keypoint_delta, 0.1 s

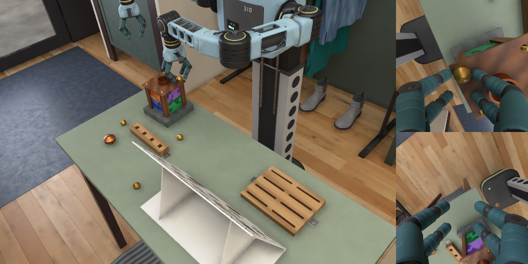R -332 645 1351, 0 100 0, 98 0 20, 34, tips 18 -25 132, 19 26 131, -19 25 131, -19 -25 131. L -149 730 1132, 0 100 2, -93 1 -38, 27, tips 18 21 131, 19 -22 131, -19 -21 131, -19 21 131. Base. Camera 895, -6 67 74, 100 10 0

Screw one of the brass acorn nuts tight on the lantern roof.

R500500500504500501496500499i500500500m500500500r500500500 L500500500504500502495500498t500498500i500502500m500502500r500498500 B500500500
